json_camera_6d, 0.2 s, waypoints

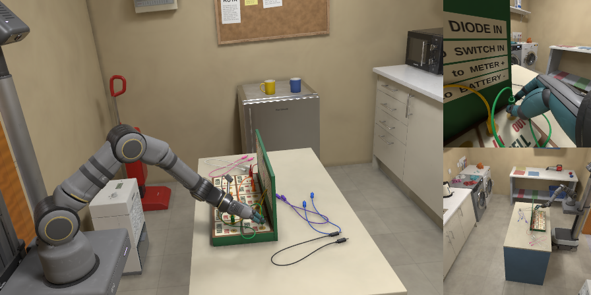R 127 234 1224, 69 48 54, 51 20 -83, 2, tips 14 28 104, 13 49 106, 6 37 53. Base. Camera 756, -9 -92 -37
{"arm": {"position": [0.127, 0.234, 1.224], "rotation": [0.507, -0.856, 0.103, 0.514, 0.204, -0.833], "gripper": 0.002, "thumb": [0.014, 0.028, 0.104], "index": [0.013, 0.049, 0.106], "middle": [0.006, 0.037, 0.053]}, "base": [0.000, 0.000, 0.000]}

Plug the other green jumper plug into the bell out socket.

{"arm": {"position": [0.128, 0.239, 1.226], "rotation": [0.507, -0.856, 0.104, 0.512, 0.201, -0.835], "gripper": 0.000, "thumb": [0.015, 0.037, 0.101], "index": [0.014, 0.040, 0.103], "middle": [0.006, 0.037, 0.053]}, "base": [0.000, 0.000, 0.000]}
